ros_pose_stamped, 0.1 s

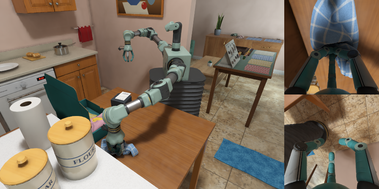R 428 -310 183, 0 18 -98, 0 -98 -18, 45, tips 0 -31 147, 26 16 147, -26 15 147. L 432 700 16, 0 0 -100, -17 -98 0, 1, tips 0 10 146, 5 2 146, -10 -4 147. Base. Camera 296 1314 710, 0 -87 -50, -100 1 -1
right_pose: {position: {x: 0.4281, y: -0.3099, z: 0.1829}, orientation: {x: -0.996, y: 0.001, z: -0.001, w: 0.089}}
right_gripper: {position: 0.0451}
right_thumb: {thumb_x: 0.0000, thumb_y: -0.0307, thumb_z: 0.1466}
right_index: {index_x: 0.0264, index_y: 0.0155, index_z: 0.1467}
right_middle: {middle_x: -0.0262, middle_y: 0.0151, middle_z: 0.1465}
left_pose: {position: {x: 0.4322, y: 0.7003, z: 0.0161}, orientation: {x: 0.996, y: -0.087, z: 0.002, w: 0.001}}
left_gripper: {position: 0.0011}
left_thumb: {thumb_x: 0.0000, thumb_y: 0.0101, thumb_z: 0.1457}
left_index: {index_x: 0.0047, index_y: 0.0019, index_z: 0.1460}
left_middle: {middle_x: -0.0097, middle_y: -0.0037, middle_z: 0.1469}
base: {forward: 0.0000, left: 0.0000, turn_left: 0.000}

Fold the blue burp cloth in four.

right_pose: {position: {x: 0.4283, y: -0.3097, z: 0.1829}, orientation: {x: -0.996, y: 0.001, z: -0.001, w: 0.089}}
right_gripper: {position: 0.0452}
right_thumb: {thumb_x: 0.0000, thumb_y: -0.0305, thumb_z: 0.1465}
right_index: {index_x: 0.0270, index_y: 0.0151, index_z: 0.1468}
right_middle: {middle_x: -0.0262, middle_y: 0.0150, middle_z: 0.1466}
left_pose: {position: {x: 0.4317, y: 0.7006, z: 0.0132}, orientation: {x: 0.996, y: -0.088, z: 0.001, w: 0.001}}
left_gripper: {position: 0.0390}
left_thumb: {thumb_x: 0.0000, thumb_y: -0.0173, thumb_z: 0.1261}
left_index: {index_x: -0.0293, index_y: 0.0169, index_z: 0.1120}
left_middle: {middle_x: 0.0273, middle_y: 0.0160, middle_z: 0.1124}
base: {forward: -0.0001, left: 0.0000, turn_left: 0.000}
